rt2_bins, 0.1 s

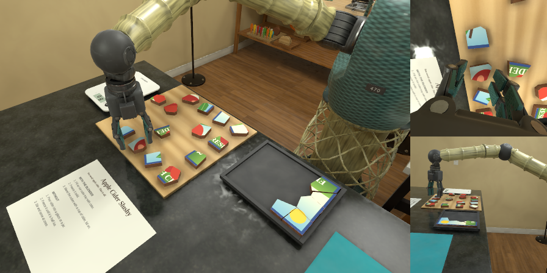R 914 -446 52, 1 1 -100, -85 52 0, 57. Camera 1183 5 505, -58 -45 -68, -62 78 0

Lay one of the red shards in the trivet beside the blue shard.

0 128 128 128 128 128 128 124
